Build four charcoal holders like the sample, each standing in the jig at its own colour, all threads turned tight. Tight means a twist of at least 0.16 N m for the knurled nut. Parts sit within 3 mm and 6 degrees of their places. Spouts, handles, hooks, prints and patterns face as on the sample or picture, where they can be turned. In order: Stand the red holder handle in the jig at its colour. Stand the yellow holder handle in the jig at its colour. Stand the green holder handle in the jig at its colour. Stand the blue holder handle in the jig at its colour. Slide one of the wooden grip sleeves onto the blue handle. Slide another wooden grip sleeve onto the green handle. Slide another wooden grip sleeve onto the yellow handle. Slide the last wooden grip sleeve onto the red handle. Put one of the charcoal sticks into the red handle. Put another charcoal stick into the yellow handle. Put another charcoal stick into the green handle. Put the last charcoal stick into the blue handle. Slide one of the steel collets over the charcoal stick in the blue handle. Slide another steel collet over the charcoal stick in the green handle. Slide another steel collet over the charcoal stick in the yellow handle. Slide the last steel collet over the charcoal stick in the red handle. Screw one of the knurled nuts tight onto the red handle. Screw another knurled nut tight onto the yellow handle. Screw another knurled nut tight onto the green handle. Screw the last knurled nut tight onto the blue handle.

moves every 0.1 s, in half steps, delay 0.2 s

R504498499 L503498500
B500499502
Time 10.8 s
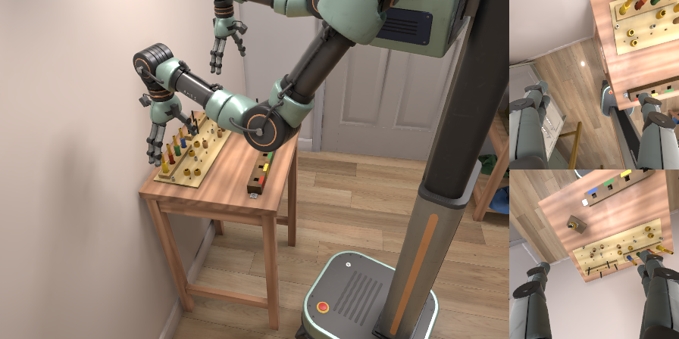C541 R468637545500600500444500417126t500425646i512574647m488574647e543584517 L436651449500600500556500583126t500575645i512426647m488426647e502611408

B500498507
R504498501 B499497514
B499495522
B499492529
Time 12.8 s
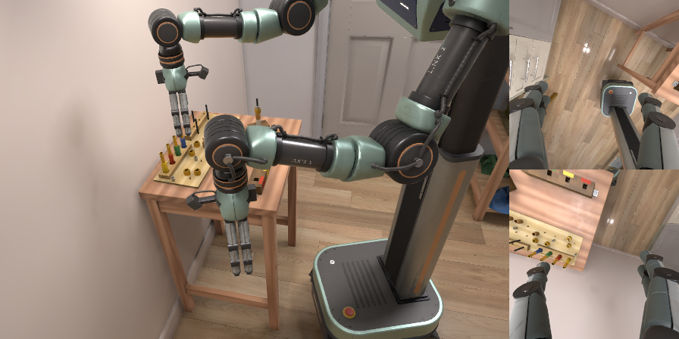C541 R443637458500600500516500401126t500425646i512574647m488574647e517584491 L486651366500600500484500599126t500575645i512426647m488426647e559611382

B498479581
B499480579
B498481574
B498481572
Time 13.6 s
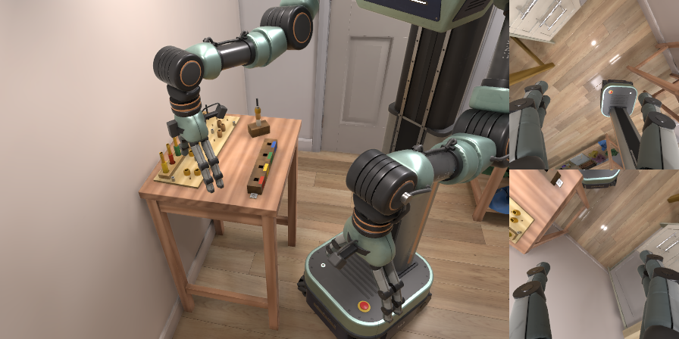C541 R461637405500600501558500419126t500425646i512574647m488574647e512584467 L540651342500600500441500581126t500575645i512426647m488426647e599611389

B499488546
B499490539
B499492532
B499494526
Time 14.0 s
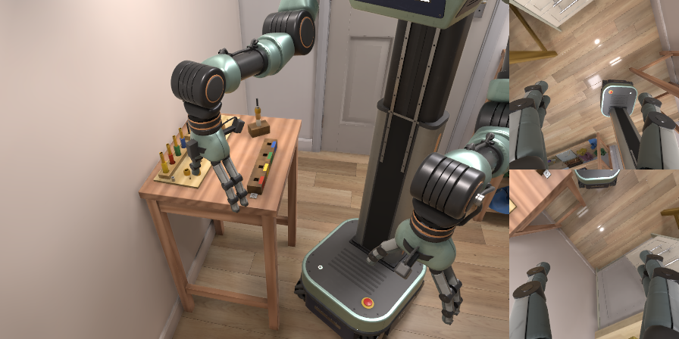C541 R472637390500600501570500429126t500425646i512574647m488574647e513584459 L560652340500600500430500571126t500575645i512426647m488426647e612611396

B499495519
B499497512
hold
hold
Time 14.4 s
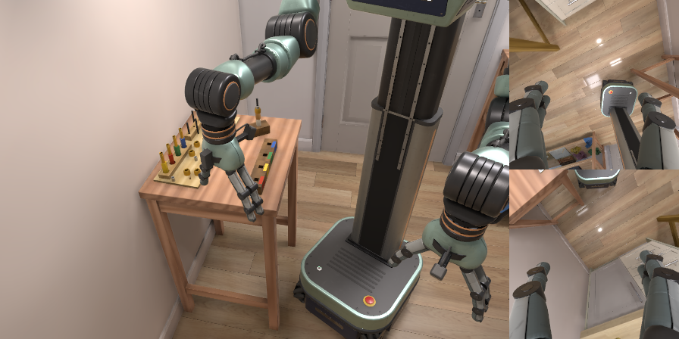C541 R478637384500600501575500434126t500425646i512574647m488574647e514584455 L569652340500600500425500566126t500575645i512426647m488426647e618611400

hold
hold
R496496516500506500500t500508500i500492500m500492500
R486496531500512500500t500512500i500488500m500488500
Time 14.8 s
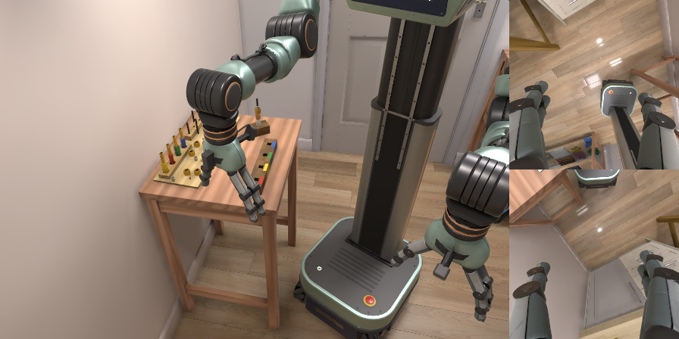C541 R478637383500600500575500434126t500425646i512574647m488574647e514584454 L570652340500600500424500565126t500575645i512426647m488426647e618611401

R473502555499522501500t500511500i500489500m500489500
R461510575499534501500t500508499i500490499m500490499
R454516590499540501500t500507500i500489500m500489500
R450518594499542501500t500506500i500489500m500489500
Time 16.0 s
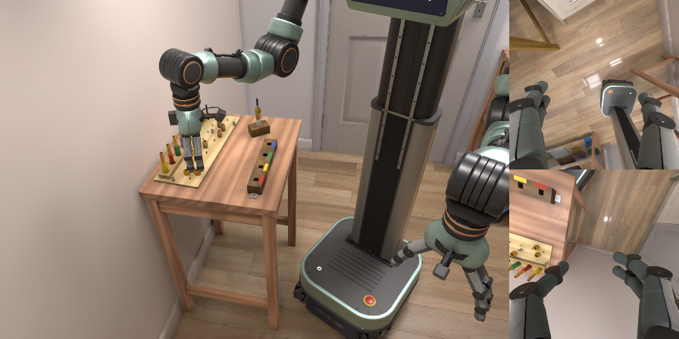C541 R452648431497600499507499400061t500455646i512533647m488533647e506609488 L570652340500600500424500565126t500575645i512426647m488426647e618611401

R451526593497544500500t500512500i500487500m500487500
R452526591497542500500t500512500i500494500m500494500
R452528594499542501500t500513500i500495500m500495500
R451530593499544501500t500513500
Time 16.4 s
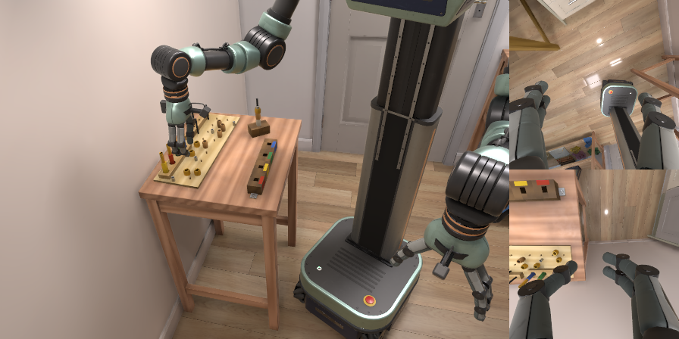C541 R441654451496600498474497403033t500468646i512519647m488519647e498612507 L570651340500600500424500565126t500575645i512426647m488426647e618611401

R451530593497544500500t500508497i500492497m500492497
R452528591496542501500t500503500i500499500m500499500
R452530591496542501500t500502500i500501500m500501500
R452530591497542500500
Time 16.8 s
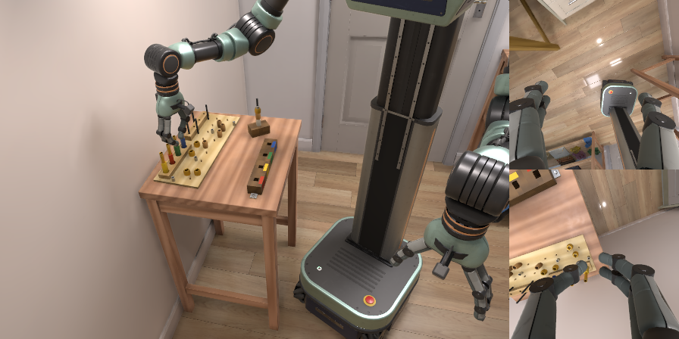C541 R430661471495600498444496417014t500482645i512513646m488513646e491608526 L570651340500600500424500565126t500575645i512426647m488426647e618611401

R454532590497542500500
R455532589496542501500
R460530579497536503500
R468526565499528501500
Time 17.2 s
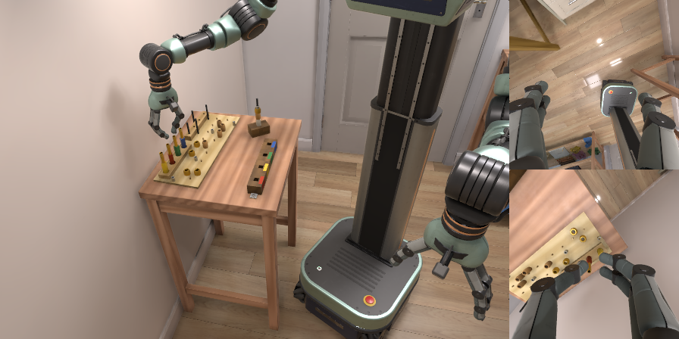C541 R420668491494600497421494439015t500483645i512515646m488515646e487602540 L570651340500600500424500565126t500575645i512426647m488426647e618611401

R480522542500520500500
R490516524500512500500
R497508508
R503500503
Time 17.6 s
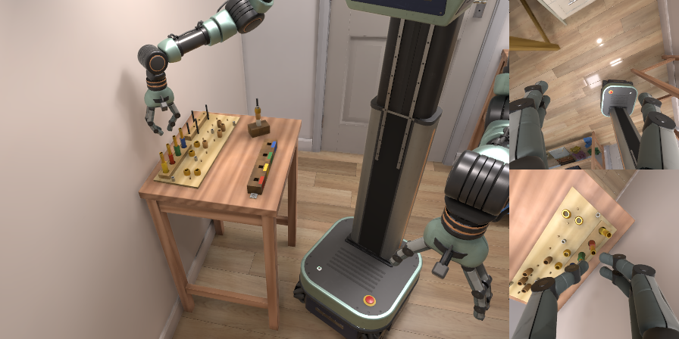C541 R413674503494600497411493456015t500483645i512516646m488515646e484598544 L569651340500600500424500565126t500575645i512426647m488426647e618611401

hold
hold
hold
hold
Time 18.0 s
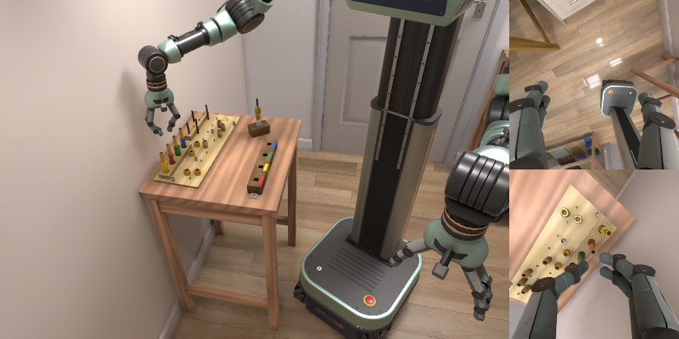C541 R413675504493600497410493456015t500483645i512516646m488515646e484598544 L569651340500600500424500565126t500575645i512426647m488426647e618611401

hold
R503496500
hold
R504496501
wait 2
R503502500 L503504500
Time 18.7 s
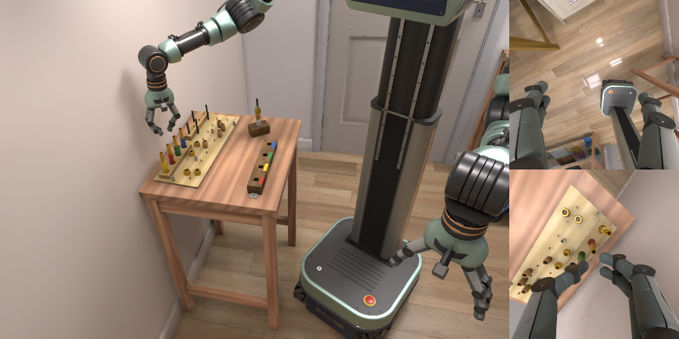C541 R413674504493600497410493456015t500483645i512516646m488515646e484598544 L569651340500600500424500565126t500575645i512426647m488426647e618611401

R503516500e500518497 L503516500e499516499
R503530500e499536499 L501532501e499534499
R503538500e500544500 L501538501e499542499
R501534501e499538499 L501534501e499538499
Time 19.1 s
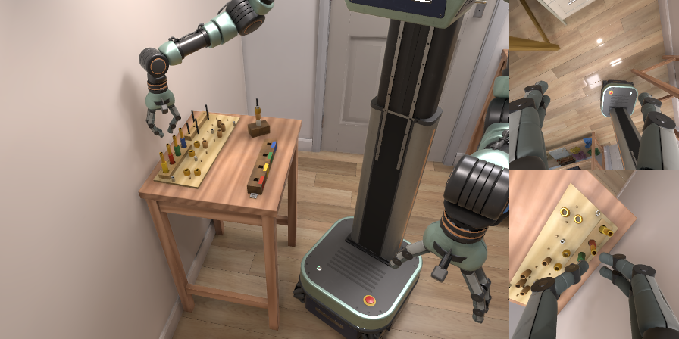C541 R413677504493600497410493456015t500483645i512516646m488516646e485600544 L570654340500600500424500565126t500575645i512426647m488426647e618612401

R501522501e499526499 L503522500e499526499
hold
hold
hold
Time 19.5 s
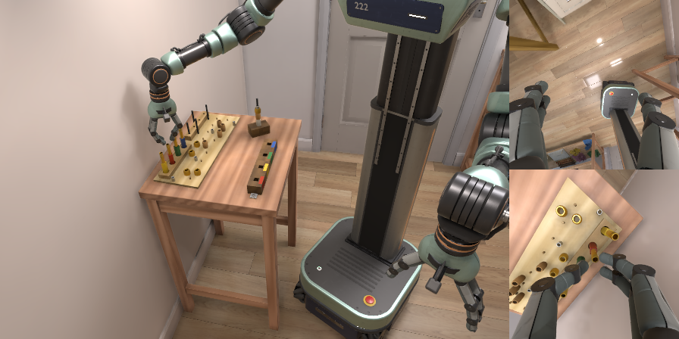C541 R413684504493600497410493456015t500483645i512516646m488516646e484608544 L569661340500600500424500565126t500575645i512426647m488426647e618620401

hold
hold
R501514499 L501500501
R503528500499502501500
R503536500
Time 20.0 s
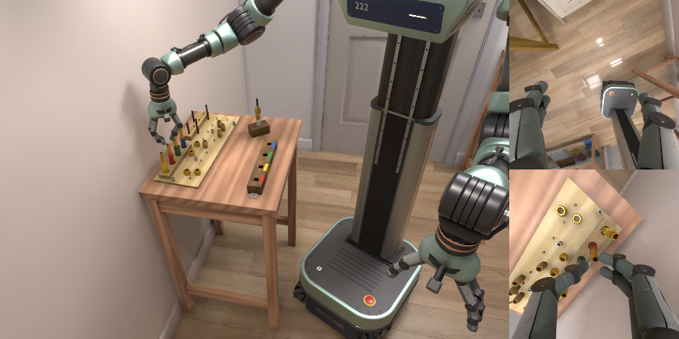C541 R413684504493600497410493456015t500483645i512516646m488516646e484608544 L570661340500600500424500565126t500575645i512426647m488426647e618620401

R501536501
R501528499
R503518500
R503508500
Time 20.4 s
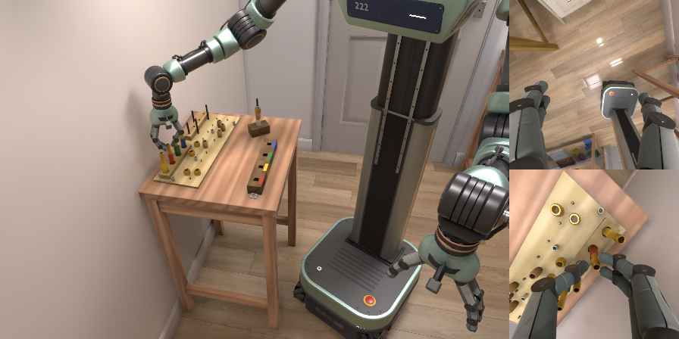C541 R413690504493600497410492457015t500483645i512516646m488516646e485610540 L569661340500600500424500565126t500575645i512426647m488426647e618620401

hold
hold
hold
Rt500505500i500495500m500495500
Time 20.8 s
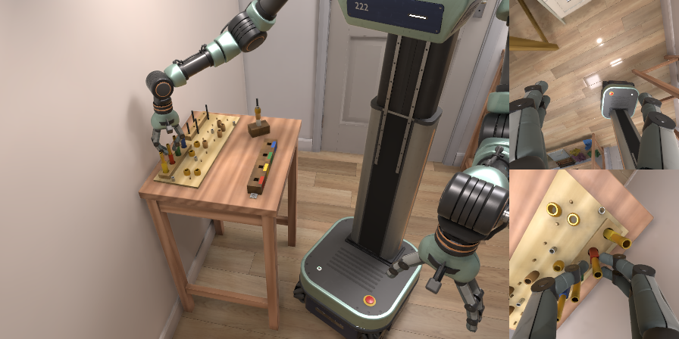C541 R413694503493600496410492457015t500483645i512516646m488516646e486611539 L569661340500600500424500565126t500575645i512426647m488426647e618620401

hold
Rt500505500i500495500m500495500
Rt500505500i500495500m500495500
Rt500505500i500495500m500495500
Rt500502500i500495500m500495500
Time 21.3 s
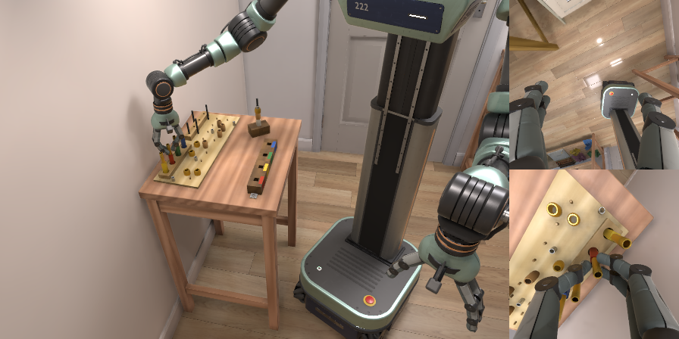C541 R413694503493600497410492457006t500488645i512511647m488511647e486611539 L569661340500600500424500565126t500575645i512426647m488426647e618620401

Ri500499499m500499499
Rt500502499i500499499m500499499
R501492501i500499499m500499499
R501480501
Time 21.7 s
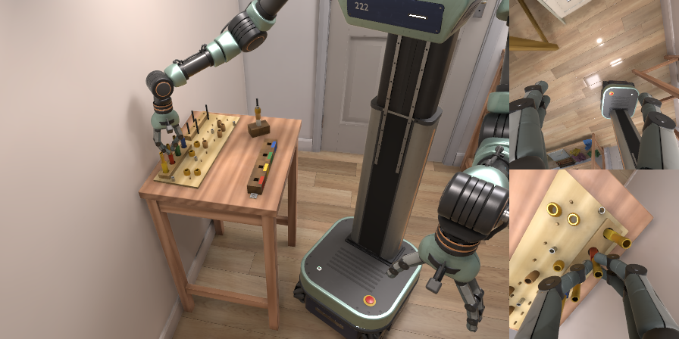C541 R413694504493600497410492457002t500490646i512508647m488508647e486611539 L569661340500600500424500565126t500575645i512426647m488426647e618620401

R501460501
R503442500
R514440497500496500500
R534452489501488499500
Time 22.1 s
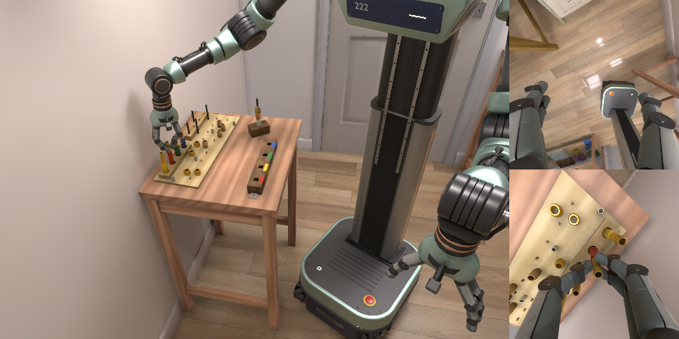C541 R413690503493600496410492457002t500490646i512509647m488509647e485610541 L569661340500600500424500565126t500575645i512426647m488426647e618620401

R560466478500478497500
R582474470499470499500
R594480467500466500500
R597484464501464499500
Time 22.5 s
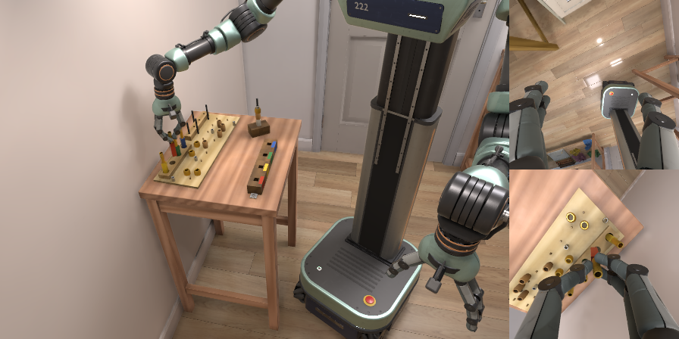C541 R418681502493600497413492451002t500490646i512509647m488509647e487607550 L569661340500600500424500565126t500575645i512426647m488426647e618620401

R599486464500462497500
R599486464499462499500
R598488463500464500500
R598490463500464500500
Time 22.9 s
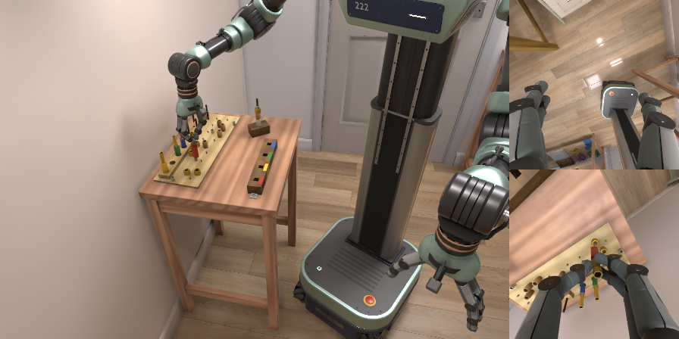C541 R440677493495600495431493428002t500490646i512509647m488509647e494609557 L570661340500600500424500565126t500575645i512426647m488426647e618620401

R598492463499462499500
R599494464499462499500
R595496466500464500500
R588498467500468500500
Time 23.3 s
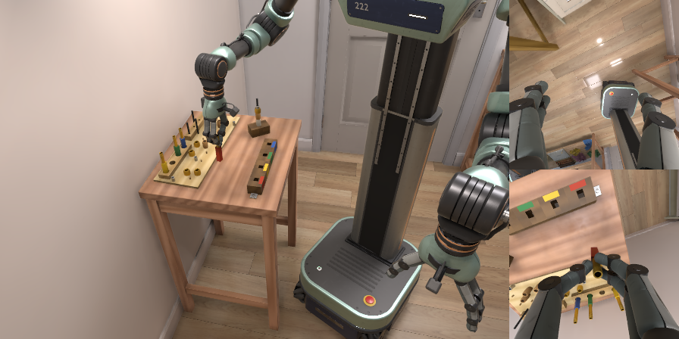C541 R461675485497600493454493411002t500490646i512509647m488509647e505616556 L569661340500600500424500565126t500575645i512426647m488426647e618620401

R575500471500472500500
R562504478500476500500
R545512483499482499500
R527522490499490499500
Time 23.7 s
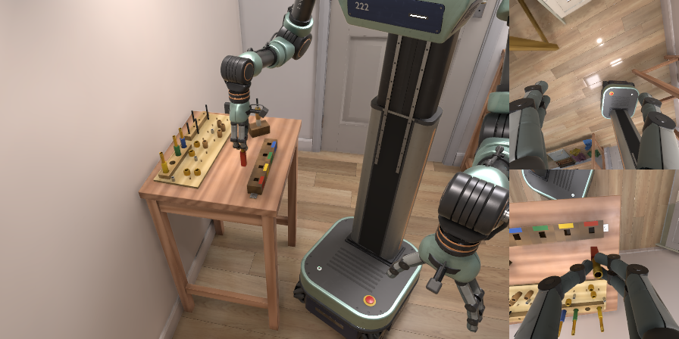C541 R480674477498600493477492403002t500490646i512509647m488509647e524625548 L570661340500600500424500565126t500575645i512426647m488426647e618620401

R513526499
R504522501
R501516501500500500500
R501510501
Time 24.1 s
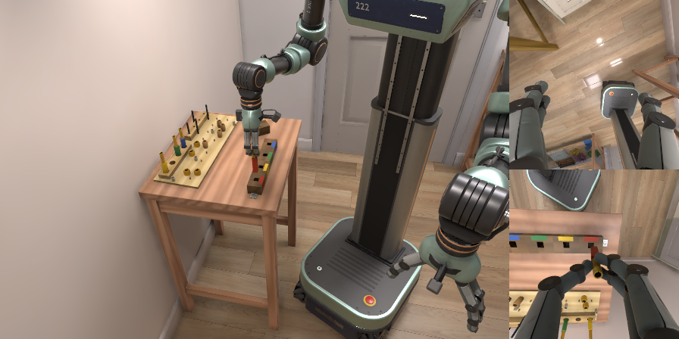C541 R487679475499600492486492401002t500490646i512509647m488509647e534628544 L570661340500600500424500565126t500575645i512426647m488426647e618620401

R501504501
R500502503
hold
hold
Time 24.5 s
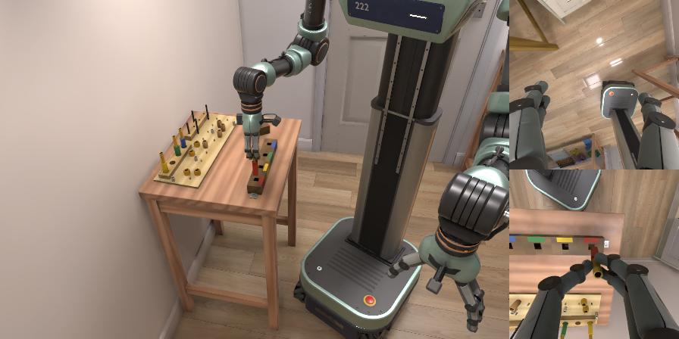C541 R487682475499600492486492401002t500490646i512509647m488509647e535628543 L570661340500600500424500565126t500575645i512426647m488426647e618620401

hold
hold
hold
hold
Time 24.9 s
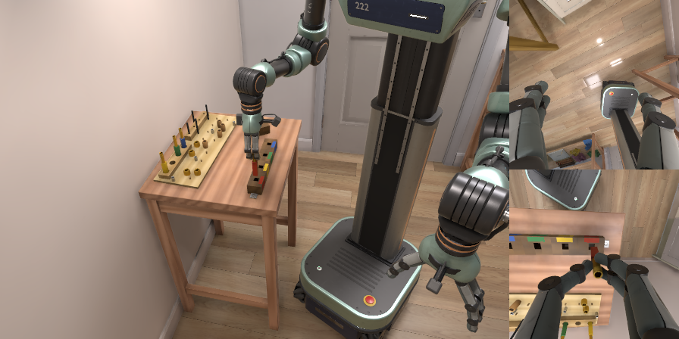C541 R487682475499600492486492401002t500490646i512509647m488509647e535628543 L570661340500600500424500565126t500575645i512426647m488426647e618620401

hold
R500514503503504500500
R501528504504506499500
R501526504504504499500
R501520501
R501514501
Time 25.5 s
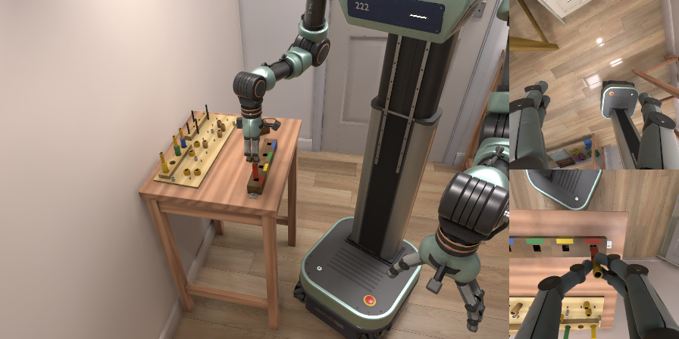C541 R487686475500600494483494402002t500490646i512509647m488509647e535629542 L570661340500600500424500565126t500575645i512426647m488426647e618620401

R501510501
hold
hold
hold
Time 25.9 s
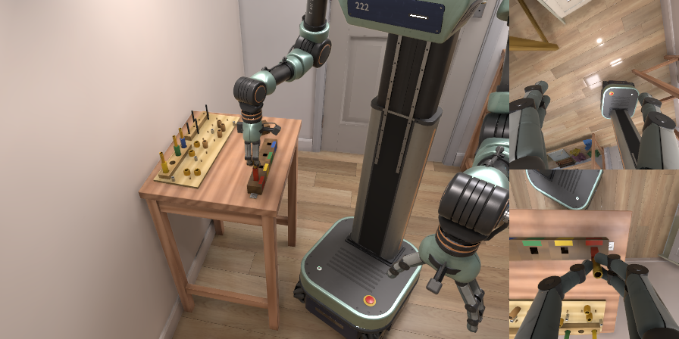C541 R487689475500600495483495402002t500490646i512509647m488509647e536629541 L570661340500600500424500565126t500575645i512426647m488426647e618620401

R499512501
R500526503
R501528501
R501520501
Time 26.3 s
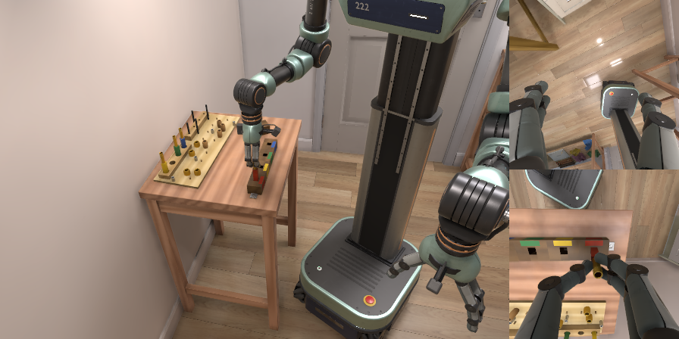C541 R487691475500600495483495402002t500490646i512509647m488509647e536629541 L570661340500600500424500565126t500575645i512426647m488426647e618620401

R501510501
hold
hold
R501498499t500502499
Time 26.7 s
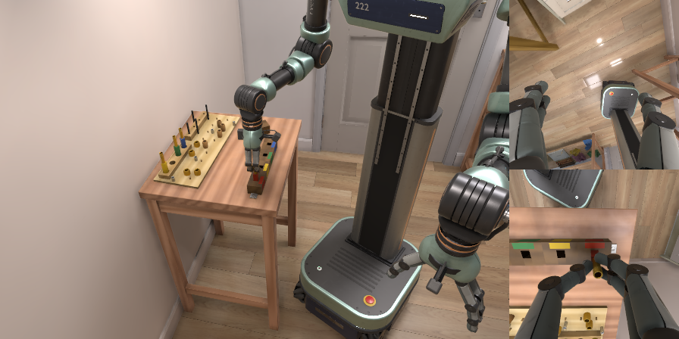C541 R487695475500600495483495402002t500490646i512509647m488509647e537629540 L570661340500600500424500565126t500575645i512426647m488426647e618620401

Rt500499499i500501499m500501499
R500500497t500494500i500506500m500506500
Rt500491500i500509500m500509500
R500498497t500492500i500509500m500509500
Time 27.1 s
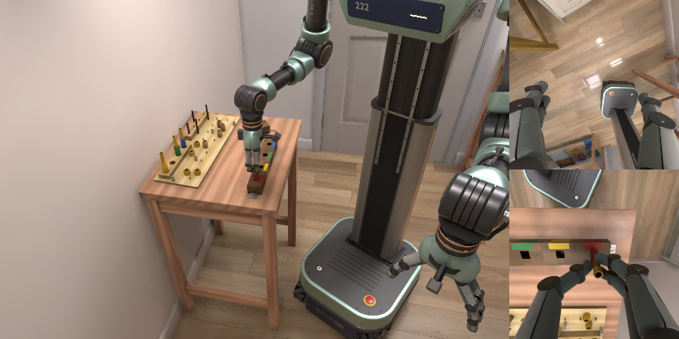C541 R487695475500600495483495402003t500489645i512509646m488509646e537629539 L570661340500600500424500565126t500575645i512426647m488426647e618620401

Ri500505500
R500490500
R501478501
R501462501
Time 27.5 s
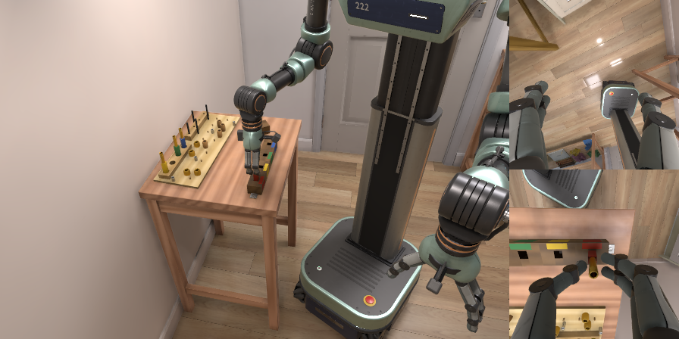C541 R487695474500600495483495402020t500481645i512518646m488518646e537630538 L570661340500600500424500565126t500575645i512426647m488426647e618620401

R501450504
R501450504
R501456507
R501466507
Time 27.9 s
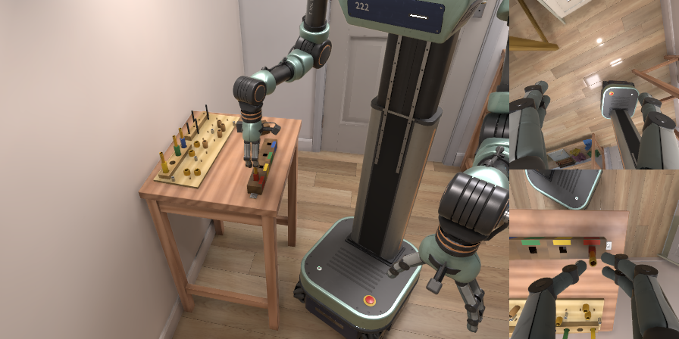C541 R487686474500600495483495402021t500480645i512518646m488519646e536629540 L570661340500600500424500565126t500575645i512426647m488426647e618620401

R500476506
hold
R501496501
hold
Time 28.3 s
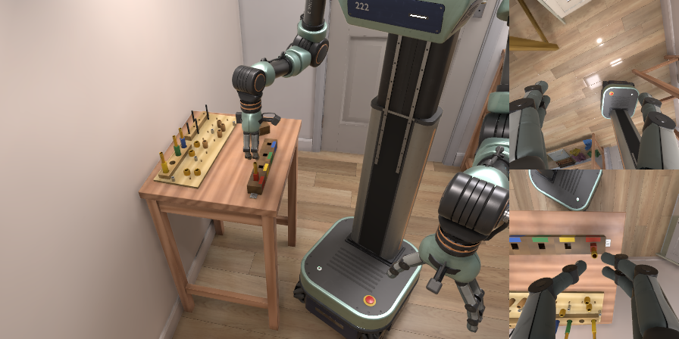C541 R487680475500600495483495402021t500480645i512518646m488519646e534629542 L570661340500600500424500565126t500575645i512426647m488426647e618620401

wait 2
B500500493
B500500484
B500500481
hold
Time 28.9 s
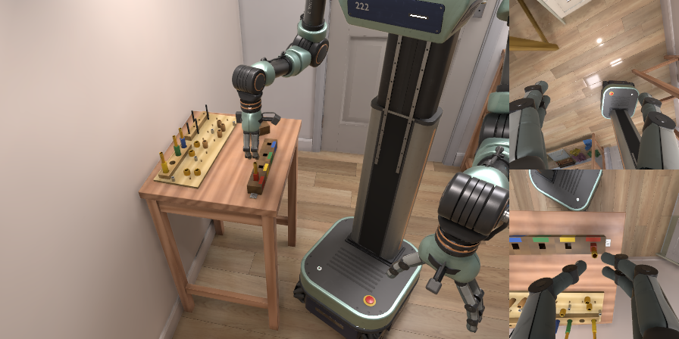C541 R487680476500600495482495402021t500480645i512518646m488519646e535629542 L569661340500600500425500566126t500575645i512426647m488426647e617620400

hold
hold
hold
hold
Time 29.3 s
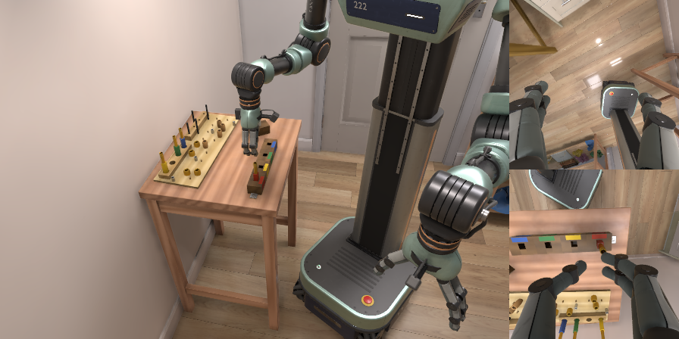C541 R486680479500600495479495402021t500480645i512518646m488519646e536629544 L563661341500600500427500568126t500575645i512426647m488426647e614620400

hold
R499498501
R490494504500502500500t500501500i500499500
R476488507500506500500t500502500m500499500
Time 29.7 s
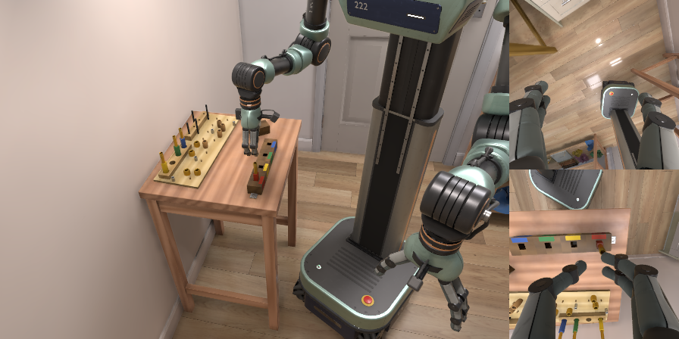C541 R486680479500600495479495402021t500480645i512518646m488519646e536629544 L564661341500600500427500568126t500575645i512426647m488426647e614620400

R452488511500510500500t500501500m500500501
R426490513500516500500t500502500i500499500m500499500
R408492517499520501500i500498500m500497500
R398496519499520501500m500498500
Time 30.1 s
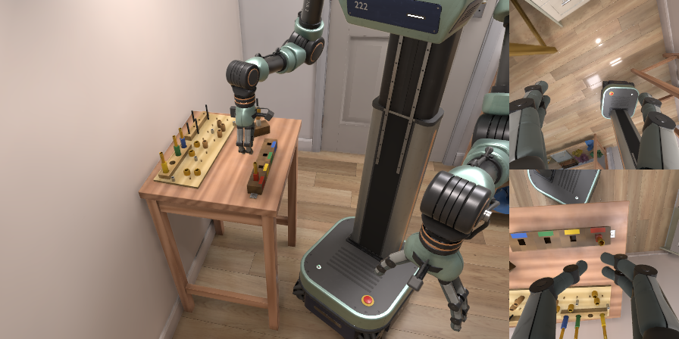C541 R481678480499600495475495403019t500482645i512517646m488519647e529628546 L564661341500600500427500568126t500575645i512426647m488426647e614620400

R398498519499520501500t500502500m500498500
R399498517499522501500t500501500
R401500519499522501500m500499500
R398502519499522501500t500499500
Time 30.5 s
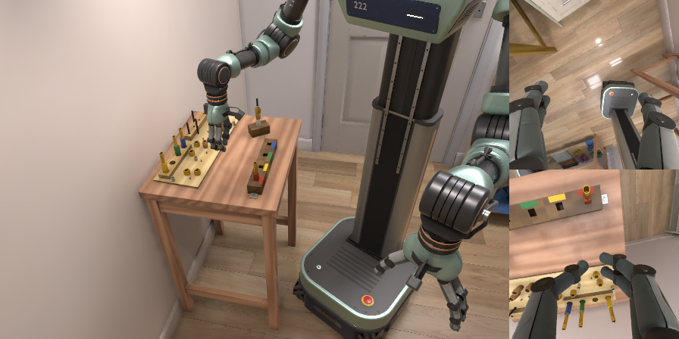C541 R459678484498600495461495408016t500483645i512516646m488517647e510622549 L563661341500600500427500568126t500575645i512426647m488426647e614620400

R401504519500522503500
R399506517500522503500
R399508517499520501500
R405510517499520501500
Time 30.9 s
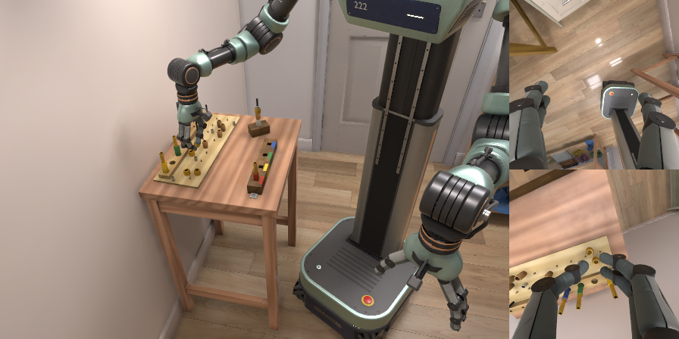C541 R437679488497600495446494416015t500483645i512515646m488516647e497617546 L563661341500600500427500568126t500575645i512426647m488426647e614620400

R419512515500518503500
R435514511500514503500
R457514508500510503500
R479512507
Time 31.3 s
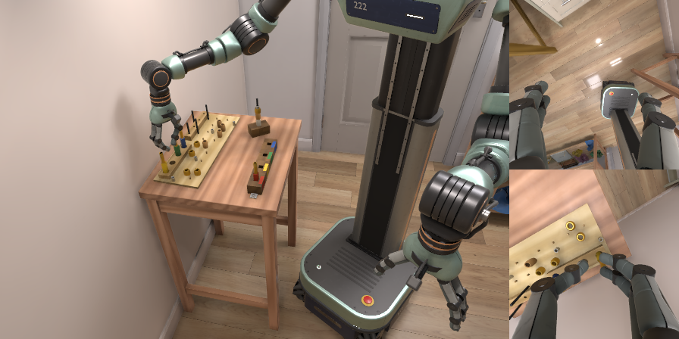C541 R416681491496600494434493425016t500483645i512515646m488516647e486612535 L563661341500600500427500568126t500575645i512426647m488426647e614620400

R494506503
R500500500
hold
hold
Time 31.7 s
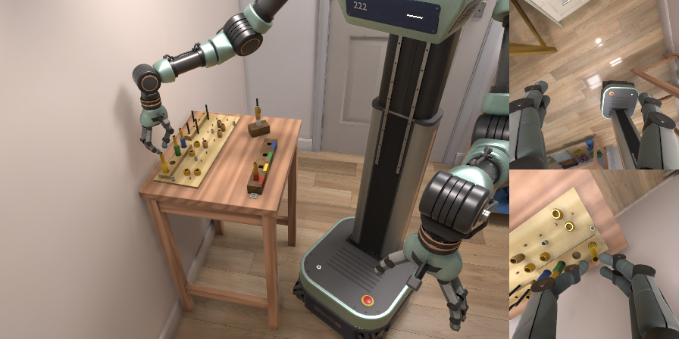C541 R409684492495600495431493428016t500483645i512515646m488516647e483610530 L563661341500600500427500568126t500575645i512426647m488426647e615620400

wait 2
R504498501
hold
R504496501
hold
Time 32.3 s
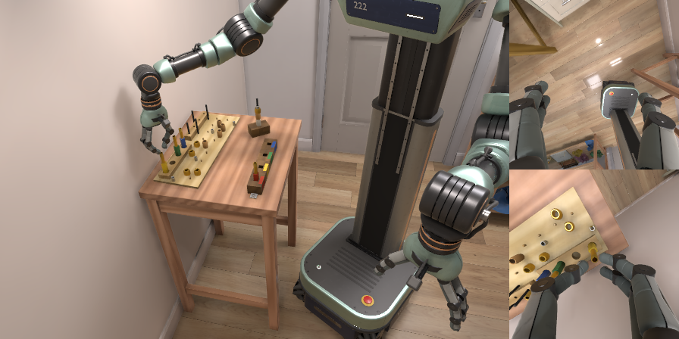C541 R409684492495600495431493428016t500483645i512515646m488516647e483610530 L563661341500600500427500568126t500575645i512426647m488426647e614620400

hold
hold
R503512500
R503528500
R504536499
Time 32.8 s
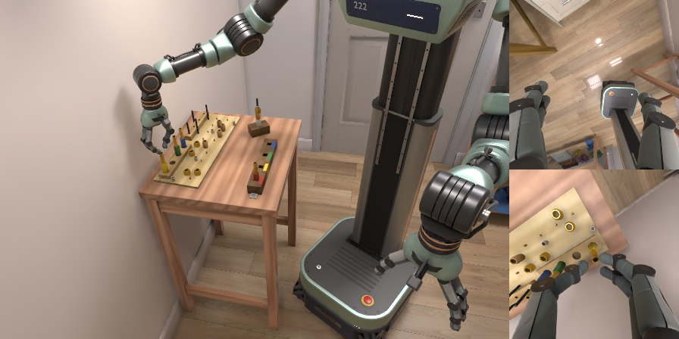C541 R409684492495600495431493428016t500483645i512515646m488516647e483610530 L563661341500600500427500568126t500575645i512426647m488426647e614620400

R503534500
R503528500
R503518500
R501508501
